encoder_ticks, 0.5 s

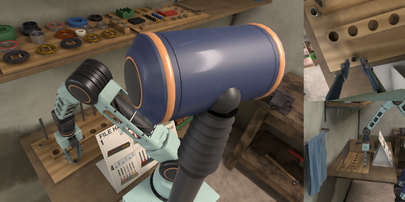R joints -38 43 -19 108 24 33 1, 462 183 59, 0 0 -100, 4 -100 0, 38. Torso joints 419. Base. Camera -162 351 942, 52 -55 -65, -66 -74 9
1611,2536,1827,3279,2325,2427,2057,38,419,0,0,2048

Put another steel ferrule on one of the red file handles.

1623,2570,1845,3272,2336,2398,2051,0,419,0,0,2048
